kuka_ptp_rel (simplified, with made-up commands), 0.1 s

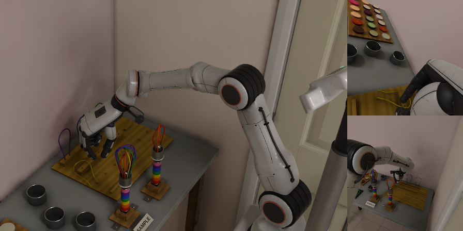R joints 10 27 94 29 53 -96, 698 14 88, -1 0 -100, 70 71 -1, 1, tips 22 50 176, 23 83 179, 9 62 105, -14 57 94, -30 55 84. Torso joints 510. Base. Camera -148 1135 1395, 36 -69 -63, -86 -50 6

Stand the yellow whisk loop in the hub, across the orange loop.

PTP_REL {A1 -0.08, A2 1.67, A3 -1.26, A4 0.22, A5 0.28, A6 -1.10}
GRIP(1.1)
